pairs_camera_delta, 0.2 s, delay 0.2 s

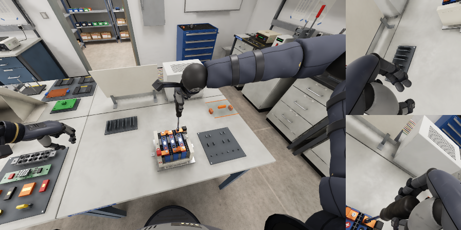R 28 -42 540, 0 68 73, -16 -72 67, 23, tips 14 25 124, 24 63 126, 6 64 125, -10 42 56, -22 42 51. L -418 112 482, 0 68 74, -53 62 -57, 19, tips 15 -30 124, 24 -64 125, 7 -64 125, -10 -40 66, -22 -39 60. Base. Camera 675, 0 -67 -74

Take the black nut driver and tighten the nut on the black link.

R: position x=-1 y=+0 z=+0 rotation rx=+0.3 ry=+36.5 rz=+39.4 grip=-15 thumb thumb_x=+3 thumb_y=+19 thumb_z=-5 index index_x=-2 index_y=-10 index_z=-3 middle middle_x=+0 middle_y=-7 middle_z=-3 ring ring_x=+0 ring_y=+0 ring_z=+0 little little_x=+0 little_y=+0 little_z=+0 | L: position x=-1 y=+1 z=+0 rotation rx=+0.0 ry=+0.1 rz=-0.1 grip=+1 thumb thumb_x=+0 thumb_y=+0 thumb_z=+0 index index_x=+0 index_y=+0 index_z=-1 middle middle_x=+0 middle_y=+1 middle_z=+0 ring ring_x=+0 ring_y=+0 ring_z=+0 little little_x=+0 little_y=+0 little_z=+0 | base forward=+0 left=+0 turn_left=+0.0
